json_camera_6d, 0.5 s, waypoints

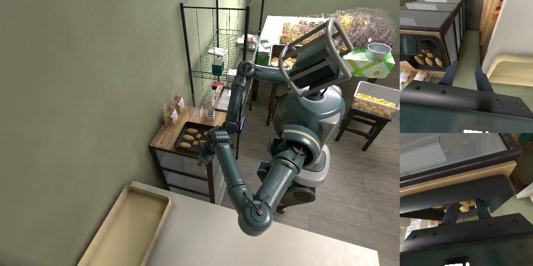R 30 55 1245, -55 39 74, -31 72 -62, 37. L 11 121 1004, -29 47 83, -50 67 -55, 42. Base. Camera 1874, -8 -67 -74
{"right": {"position": [0.030, 0.055, 1.245], "rotation": [0.777, 0.568, 0.273, -0.312, 0.722, -0.617], "gripper": 0.037}, "left": {"position": [0.011, 0.121, 1.004], "rotation": [0.820, 0.570, -0.042, -0.496, 0.672, -0.550], "gripper": 0.042}, "base": [0.000, 0.000, 0.000]}

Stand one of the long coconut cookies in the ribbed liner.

{"right": {"position": [0.037, 0.040, 1.258], "rotation": [0.777, 0.568, 0.272, -0.312, 0.723, -0.616], "gripper": 0.037}, "left": {"position": [0.011, 0.121, 1.004], "rotation": [0.820, 0.570, -0.043, -0.496, 0.672, -0.550], "gripper": 0.042}, "base": [0.000, 0.000, 0.000]}
